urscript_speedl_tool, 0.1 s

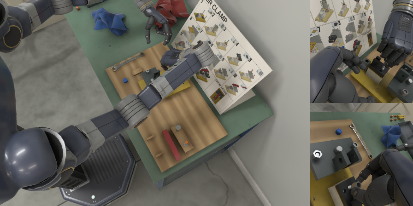R 46 926 511, 3 100 4, -86 1 51, 2, tips 17 35 124, 17 57 125, 6 45 62, -10 43 56, -22 42 51. L -8 890 635, -10 64 -76, -99 0 13, 53, tips 15 -13 125, 24 -81 126, 7 -81 126, -10 -40 66, -21 -39 59. Base. Camera 1049, -2 93 37, 100 2 0

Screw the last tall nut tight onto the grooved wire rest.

speedl(in_tool([0.008, 0.007, 0.030, 0.00, 0.00, 0.00]), a=5) # right
rq_move(255) # right
set_thumb([0.000, 0.000, 0.000]) # right
set_index([0.000, 0.000, 0.000]) # right
set_middle([0.000, 0.000, 0.000]) # right
set_ring([0.000, 0.000, 0.000]) # right
set_little([0.000, 0.000, 0.000]) # right
speedl(in_tool([0.000, 0.000, 0.000, 0.00, 0.00, 0.00]), a=5) # left
rq_move(113) # left
set_thumb([0.000, 0.000, 0.000]) # left
set_index([0.000, 0.000, 0.000]) # left
set_middle([0.000, 0.000, 0.000]) # left
set_ring([0.000, 0.000, 0.000]) # left
set_little([0.000, 0.000, 0.000]) # left
set_base([0.000, 0.000, 0.00])
